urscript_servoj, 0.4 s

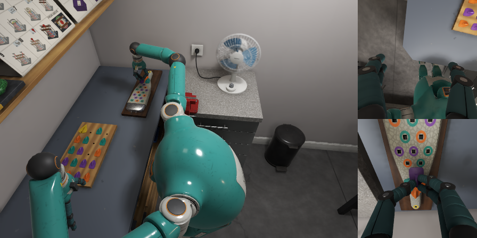R joints 104 124 -95 72 104 -84 -21, 294 -741 110, -1 -11 -99, 99 -14 1, 1, tips 0 -10 145, 12 9 147, -12 7 147. L joints 123 72 -54 108 -59 115 -16, 400 189 282, 0 0 -100, 0 -100 0, 126, tips 0 75 145, 12 -74 147, -12 -74 147. Torso joints 412. Base. Camera 53 495 1002, 0 -69 -73, -100 2 -2
servoj([1.8177, 2.1572, -1.6520, 1.2641, 1.8219, -1.4699, -0.3719]) # right
rq_move(252) # right
set_thumb([0.000, -0.010, 0.145]) # right
set_index([0.012, 0.009, 0.147]) # right
set_middle([-0.012, 0.007, 0.147]) # right
servoj([2.1509, 1.2619, -0.9395, 1.8816, -1.0366, 1.9993, -0.2857]) # left
rq_move(0) # left
set_thumb([0.000, 0.075, 0.145]) # left
set_index([0.012, -0.074, 0.147]) # left
set_middle([-0.012, -0.074, 0.147]) # left
set_torso([0.412])
set_base([0.000, 0.000, 0.0000])

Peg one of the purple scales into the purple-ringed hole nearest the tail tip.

servoj([1.8012, 2.1433, -1.7020, 1.1930, 1.8541, -1.4254, -0.4438]) # right
rq_move(254) # right
set_thumb([0.000, -0.007, 0.144]) # right
set_index([0.012, 0.005, 0.145]) # right
set_middle([-0.012, 0.004, 0.145]) # right
